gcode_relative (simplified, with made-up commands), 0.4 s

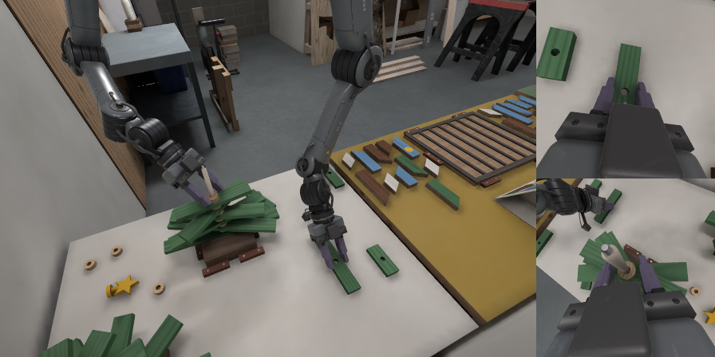R 260 34 224, 10 69 -72, 99 -14 0, 46. L 247 383 21, 53 45 -72, 64 -77 0, 39. Base. Camera 610 333 696, -66 -26 -70, -31 95 -6

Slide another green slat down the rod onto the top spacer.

T1 G91 G1 X-0.3 Y-45.3 Z24.6 A-0.5 B-0.1 C-1.0 S46.2
T2 G91 G1 X-0.1 Y-9.1 Z36.3 A0.0 B0.1 C-0.5 S1.0
